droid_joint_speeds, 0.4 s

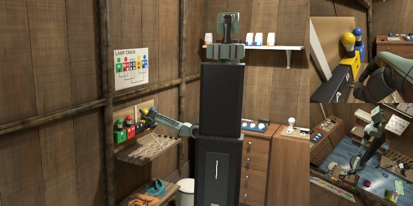R joints -83 18 88 -47 -78 111, 315 610 125, 23 60 -77, 95 -30 5, 8, tips 21 38 149, 21 77 150, 8 54 77, -13 52 68. Torso joints 736. Base. Camera -1783 -185 843, 92 32 -22, 32 -95 0

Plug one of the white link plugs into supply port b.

[0.00, 0.00, -0.01, 0.00, 0.00, 0.00, 1.00, 0.000, 0.000, 0.000, 0.000, 0.000, 0.000, 0.000, 0.000, 0.000, 0.000, 0.000, 0.000, 0.000, 0.000, 0.000, 0.000]
